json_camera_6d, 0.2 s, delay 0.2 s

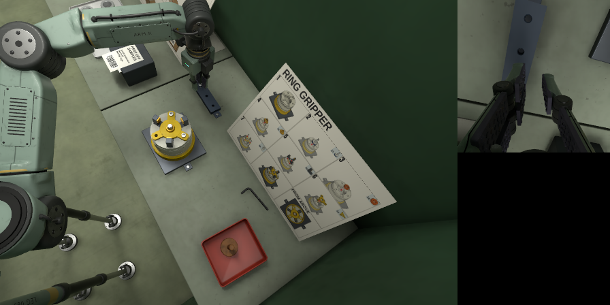R -100 -227 803, -11 36 93, -69 64 -33, 19. Base. Camera 760, 11 -35 -93
{"arm": {"position": [-0.100, -0.227, 0.803], "rotation": [0.715, 0.676, -0.176, -0.690, 0.644, -0.330], "gripper": 0.019}, "base": [0.000, 0.000, 0.000]}

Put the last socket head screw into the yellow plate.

{"arm": {"position": [-0.098, -0.247, 0.850], "rotation": [0.932, 0.361, -0.023, -0.344, 0.866, -0.363], "gripper": 0.019}, "base": [0.000, 0.000, 0.000]}
